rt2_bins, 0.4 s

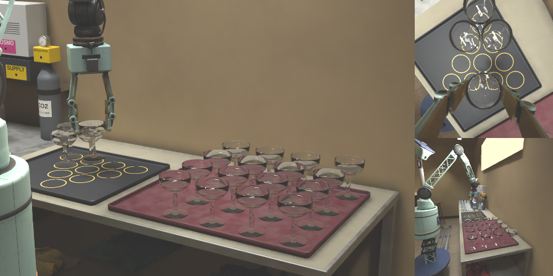R 654 108 947, -1 -2 -100, 69 -72 0, 82. Base. Camera -1003 -1030 1459, 88 40 -27, 42 -91 1

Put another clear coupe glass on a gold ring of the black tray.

0 149 161 111 127 130 132 144 128 128 128
